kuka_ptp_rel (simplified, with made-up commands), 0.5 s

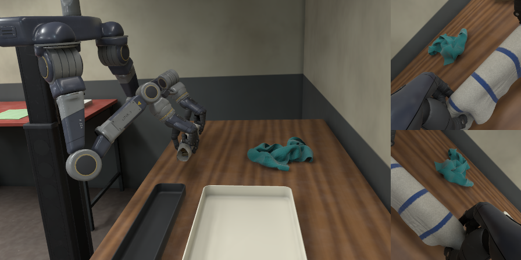R joints 38 19 -77 118 0 -90 32, 408 -53 934, 0 0 -100, 98 19 0, 18, tips 16 24 124, 15 70 125, 6 44 65, -9 40 58, -21 41 53. L joints 79 39 -101 124 23 -78 30, 407 173 935, 0 0 -100, -98 19 0, 10, tips 16 -27 124, 16 -61 125, 7 -44 65, -10 -40 58, -21 -40 53. Torso joints 636. Base. Camera 639 -1202 1351, -16 95 -28, 99 15 -6

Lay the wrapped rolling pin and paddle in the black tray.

R: PTP_REL {A1 -1.40, A2 1.28, A3 1.00, A4 0.62, A5 0.84, A6 -1.38, A7 0.84}
R: GRIP(3.0)
R: SET_thumb({thumb_x 0.0, thumb_y 1.1, thumb_z -0.1})
R: SET_index({index_x 0.6, index_y -2.1, index_z 0.3})
R: SET_middle({middle_x 0.0, middle_y 1.0, middle_z -0.4})
R: SET_ring({ring_x -0.8, ring_y 1.4, ring_z -1.2})
R: SET_little({little_x -0.2, little_y 0.6, little_z -1.3})
L: PTP_REL {A1 -1.11, A2 0.30, A3 1.67, A4 0.71, A5 0.75, A6 -1.40, A7 0.15}
L: GRIP(0.0)
L: SET_thumb({thumb_x 0.5, thumb_y -7.1, thumb_z -2.4})
L: SET_index({index_x 0.6, index_y 6.5, index_z -2.0})
L: SET_middle({middle_x 0.1, middle_y -1.0, middle_z -0.8})
L: SET_ring({ring_x 0.3, ring_y -1.0, ring_z -1.2})
L: SET_little({little_x -0.8, little_y -1.1, little_z -0.9})
